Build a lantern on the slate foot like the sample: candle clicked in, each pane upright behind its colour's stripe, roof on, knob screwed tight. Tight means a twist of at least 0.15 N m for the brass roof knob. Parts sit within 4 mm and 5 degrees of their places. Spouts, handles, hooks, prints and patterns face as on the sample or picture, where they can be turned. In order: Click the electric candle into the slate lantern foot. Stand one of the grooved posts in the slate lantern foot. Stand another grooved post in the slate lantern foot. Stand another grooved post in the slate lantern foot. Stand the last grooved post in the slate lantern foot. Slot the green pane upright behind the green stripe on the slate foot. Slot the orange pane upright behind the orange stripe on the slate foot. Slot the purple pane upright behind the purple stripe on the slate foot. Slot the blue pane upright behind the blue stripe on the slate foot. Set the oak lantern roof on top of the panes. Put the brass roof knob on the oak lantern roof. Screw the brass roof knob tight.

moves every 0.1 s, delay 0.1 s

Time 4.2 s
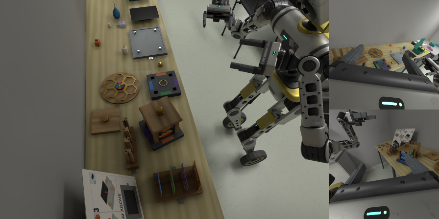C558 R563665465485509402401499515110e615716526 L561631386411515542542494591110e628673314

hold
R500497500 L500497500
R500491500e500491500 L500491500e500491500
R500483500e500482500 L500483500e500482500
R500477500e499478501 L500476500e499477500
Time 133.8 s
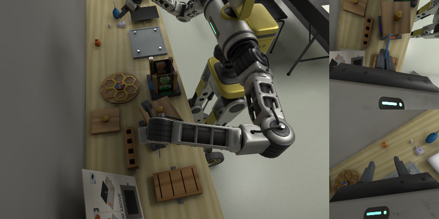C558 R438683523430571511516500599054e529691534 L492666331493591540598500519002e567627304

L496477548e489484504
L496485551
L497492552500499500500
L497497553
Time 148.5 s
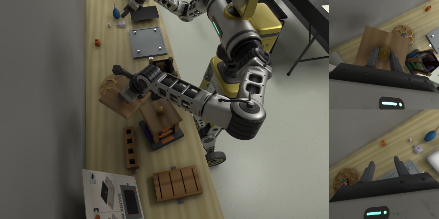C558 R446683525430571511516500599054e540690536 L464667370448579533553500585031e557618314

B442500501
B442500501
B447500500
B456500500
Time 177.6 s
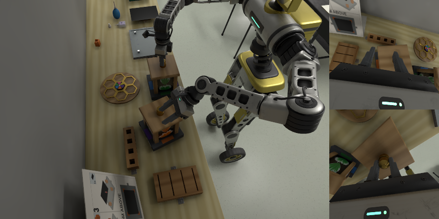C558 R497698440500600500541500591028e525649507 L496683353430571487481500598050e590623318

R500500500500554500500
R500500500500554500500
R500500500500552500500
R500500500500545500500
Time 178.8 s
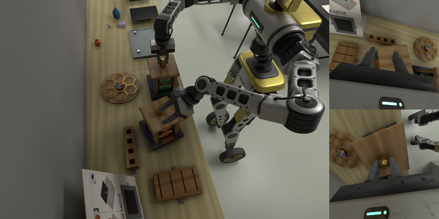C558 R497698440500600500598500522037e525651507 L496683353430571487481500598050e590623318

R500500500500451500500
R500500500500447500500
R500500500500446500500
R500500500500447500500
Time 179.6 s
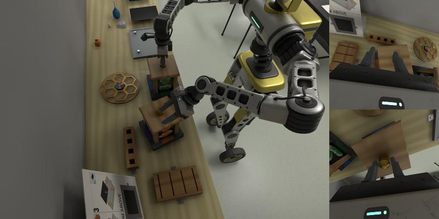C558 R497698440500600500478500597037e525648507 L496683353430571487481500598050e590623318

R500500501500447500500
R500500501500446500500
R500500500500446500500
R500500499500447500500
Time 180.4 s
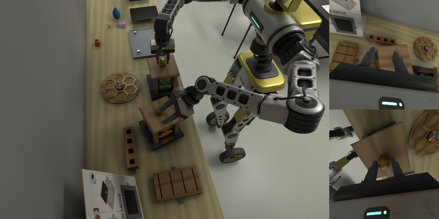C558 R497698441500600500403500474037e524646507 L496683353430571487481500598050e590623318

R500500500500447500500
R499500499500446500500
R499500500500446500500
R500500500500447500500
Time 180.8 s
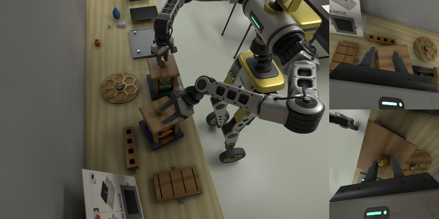C558 R497698440500600500452500412037e524645507 L496683353430571487481500598050e590623318

R501500500500447500500
R500500500500446500500
R500500500500446500500
R500500500500447500500
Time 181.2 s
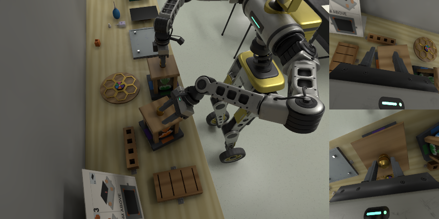C558 R497698440500600500530500404037e524644507 L496683353430571487481500598050e590623318

R500500500501448500500
R500500500501456500500
R500500500500466500500
R500500500500480500500
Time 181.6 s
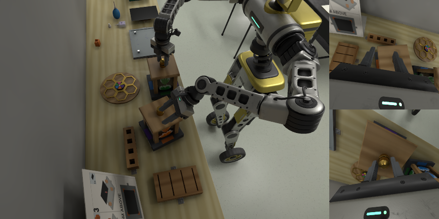C558 R497698440500600500582500442037e524643507 L496683353430571487481500598050e590623318

hold
hold
hold
R500500500500500500497
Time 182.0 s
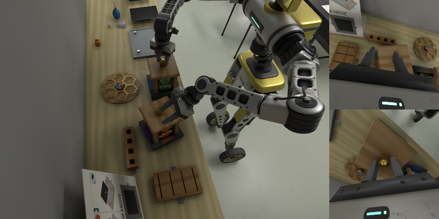C558 R497698440500600500585500448037e524643507 L496683353430571487481500598050e590623318

hold
R500500500500500500497
hold
R500500500500500500497
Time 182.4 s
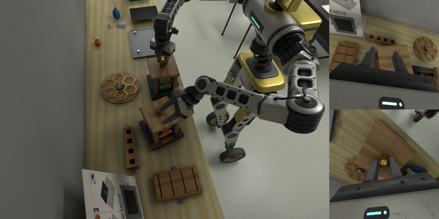C558 R497698440500600500585500448031e524643507 L496683353430571487481500598050e590623318

hold
R500500500500500500497
hold
R500500500500508500500
R500500500500520500500
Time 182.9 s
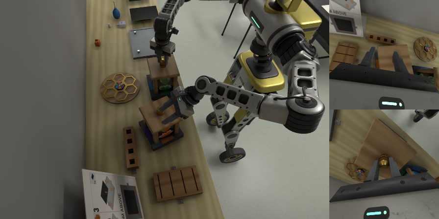C558 R497698440500600500583500444028e524643507 L496683353430571487481500598050e590623318

R500500500500533500500
R500500500500545500500
R500500500500551500500
R500500500500553500500
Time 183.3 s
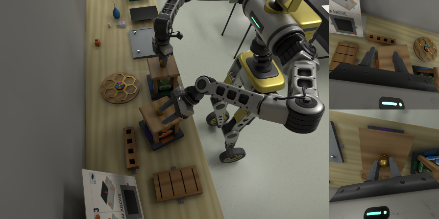C558 R497698440500600500535500406028e524644507 L496683353430571487481500598050e590623318

R500500500500553500500
R500500500500553500500
R500500500500553500500
R500500500500554500500
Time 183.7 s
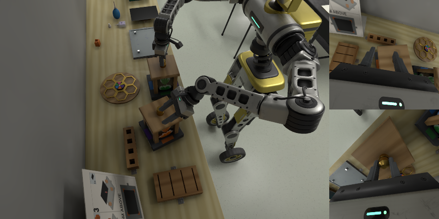C558 R497698440500600500449500414028e524645507 L496683353430571487481500598050e590623318

R500500500500554500500
R500500500500553500500
R500500500500553500500
R500500500500553500500
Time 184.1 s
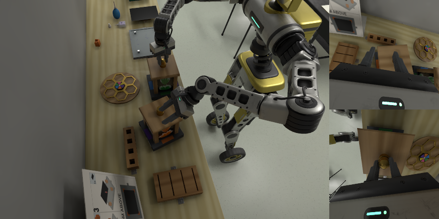C558 R497698440500600500405500468028e524646507 L496683353430571487481500598050e590623318

R500500500500553500500
R500500500500553500500e500498501
R500500500500553500500
R500500500500553500500
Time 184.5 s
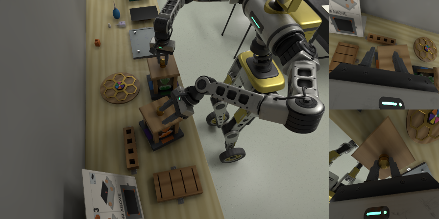C558 R497698440500600500411500545028e524646507 L496683353430571487481500598050e590624319

R500500500500554500500
R500500500500554500500
R500500500500553500500
R500500500500553500500
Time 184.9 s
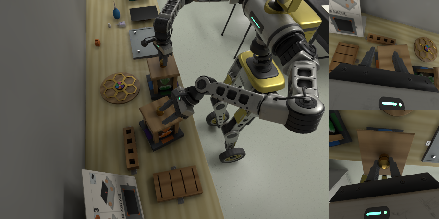C558 R497698440500600500470500595028e525647507 L496683353430571487481500598050e590624318

R500500500500553500500
R500500500500553500500
R500500500500553500500
R500500500500553500500
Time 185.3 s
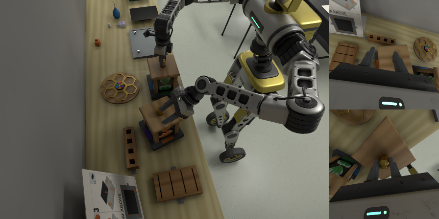C558 R497698440500600500547500588028e525649507 L496683353430571487481500598050e590624318

R500500500500553500500
R500500500500553500500
R500500500500549500500
R500500500500540500500
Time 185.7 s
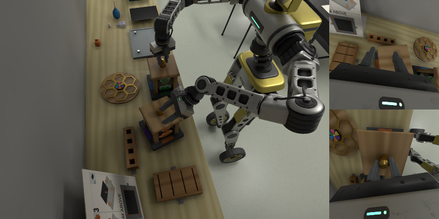C558 R497698440500600500595500530028e525650507 L496683353430571487481500598050e590624318

R500500500500527500500
R500500500500512500500
hold
hold
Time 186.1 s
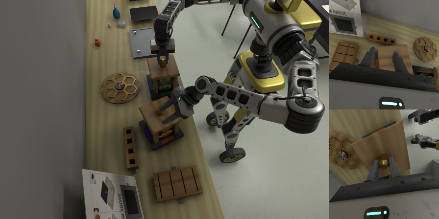C558 R497698440500600500600500506028e525651506 L496683353430571487481500598050e590624318

R500500500500500500500
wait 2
R500500500500487500509
R500500500500472500500
R500500500500459500500
R500500500500451500500
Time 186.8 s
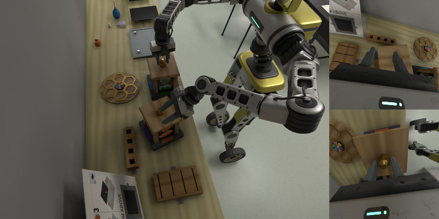C558 R497698440500600500591500542037e525650507 L496683353430571487481500598050e590624319

R500500500500448500500
R500500500500447500500
R500500500500447500500
R500500500500447500500
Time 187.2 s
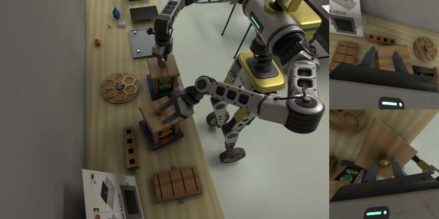C558 R497698440500600500535500594037e525649507 L496683353430571487481500598050e590624319

R500500500500447500500
R500500500500447500500
R499500500500447500500
R499500500500447500500
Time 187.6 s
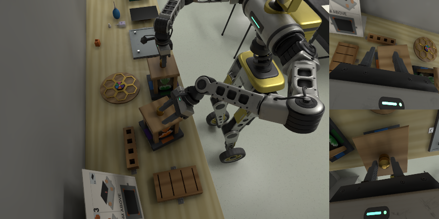C558 R497698440500600500457500590037e525647507 L496683353430571487481500598050e590624318

R500499500500447500500
R501499500500447500500
R500500500500447500500
R500501501500447500500
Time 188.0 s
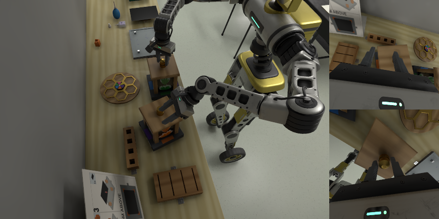C558 R497698440500600500405500532037e524646507 L496683353430571487481500598050e590624318

R500500500500447500500
R500500500500447500500
R500500500500447500500
R500500500500447500500
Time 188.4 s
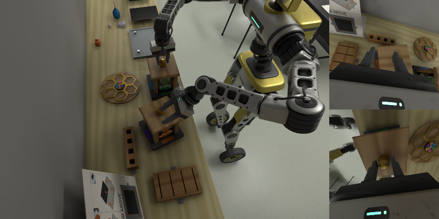C558 R497698440500600500411500455037e524645507 L496683353430571487481500598050e590624318

R500500500500447500500
R500500500500447500500
R500500500500447500500
R500500500500447500500
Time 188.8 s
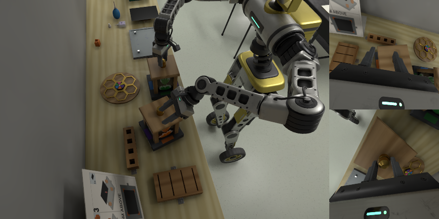C558 R497698440500600500470500405037e524644507 L496683353430571487481500598050e590624318

R500500500500447500500
R500500500500447500500
R500500500500447500500
R500500500500449500500
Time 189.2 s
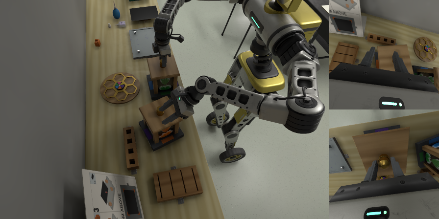C558 R497698440500600500547500412037e524644507 L496683353430571487481500598050e590624318

R500500500500456500500
R499500500500466500500
R499500500500481500500
hold
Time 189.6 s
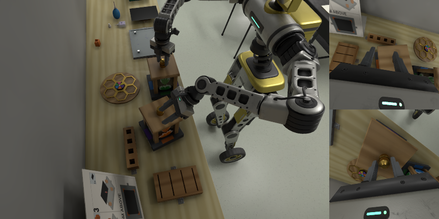C558 R497698440500600500584500445037e524643507 L496683353430571487481500598050e590624319

hold
R501499500500500500497
hold
R500500500500500500497
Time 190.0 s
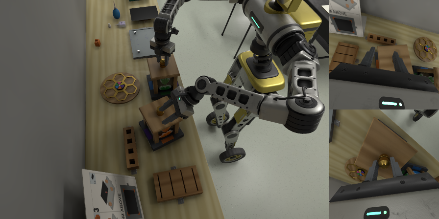C558 R497698440500600500584500446034e524643507 L496683353430571487481500598050e590624318

hold
R500500500500500500497
R500500500
R500500500500500500497
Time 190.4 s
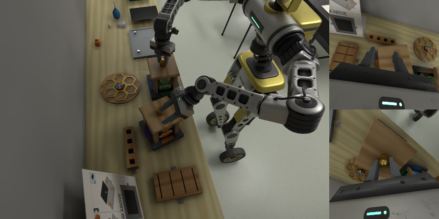C558 R497698440500600500584500446028e524643507 L496683353430571487481500598050e590624318

hold
R500500500500502500500
R500500500500513500500
R500500500500527500500
R500500500500540500500
R500500500500549500500
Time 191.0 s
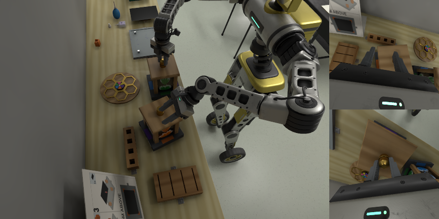C558 R497698440500600500566500425028e524644507 L496683353430571487481500598050e590624319

R500500500500552500500
R500500500500553500500
R500500500500553500500
R500500500500553500500
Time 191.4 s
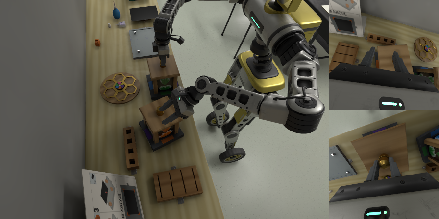C558 R497698440500600500494500400028e524645507 L496683353430571487481500598050e590624319

R500500500500553500500
R500500500500554500500
R500500500500554500500
R500500500500553500500
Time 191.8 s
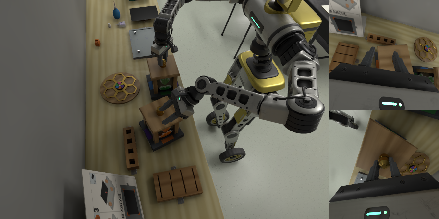C558 R497698441500600500424500435028e524646507 L496683353430571487481500598050e590624318

R500500500500553500500
R500500500500553500500
R500500500500553500500e500499500
R500500500500553500500
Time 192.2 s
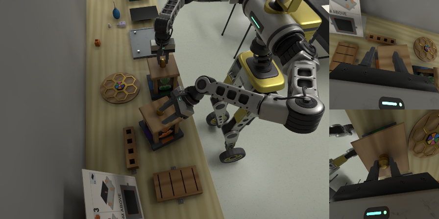C558 R497698441500600500400500509028e524646507 L496683353430571487481500598050e590623319

R500500500500553500500
R500500500500553500500
R500500500499554500500
R500500500499554500500
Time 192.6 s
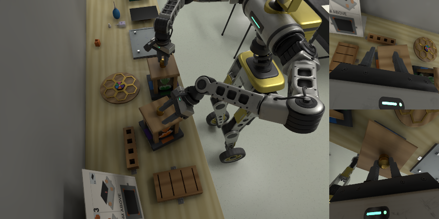C558 R497698441500600500437500577028e525647507 L496683353430571487481500598050e590623318

R500500500500553500500
R500501500500553500500
R500500500500553500500
R500500500500553499500
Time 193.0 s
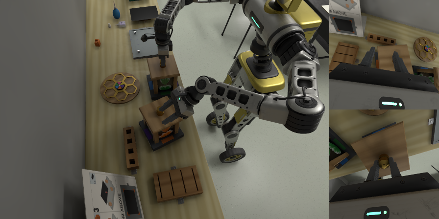C558 R497698440499600500511500599028e525649507 L496683353430571487481500598050e590623318

R500500500500553500500
R500500500500553500500
R500501500500553500500
R500501500500552500500
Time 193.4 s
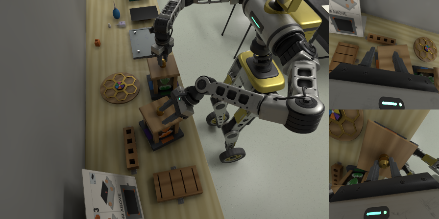C558 R497698440500600500579500561028e525650507 L496683353430571487481500598050e590623318

R500500500500545500500
R500500500500535500500
R499500500500520500500
hold
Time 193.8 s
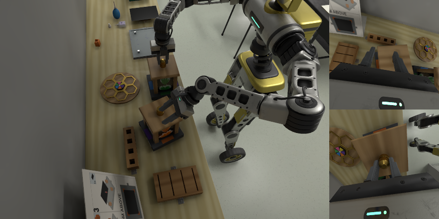C558 R497698441500600500600500505028e525651506 L496683353430571487481500598050e590623318

R500501500500501500497
hold
R500500500500500500497
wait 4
R500501500500487500509
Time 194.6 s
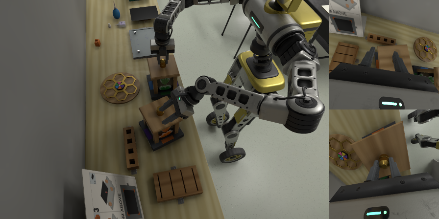C558 R497698441500600500600500504028e525651506 L496683353430571487481500598050e590623318

R500501500500471500500
R500500500500458500500
R500499500500450500500
R500500500500446500500
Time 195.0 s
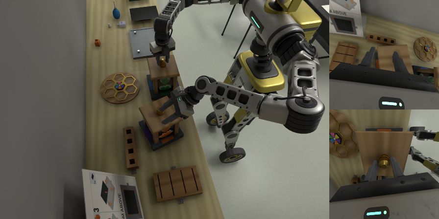C558 R497698441500600500575500566037e525650507 L496683353430571487481500598050e590623318

R500500500500445500500
R500500500500445500500
R500500500500445500500
R500500500500445500500
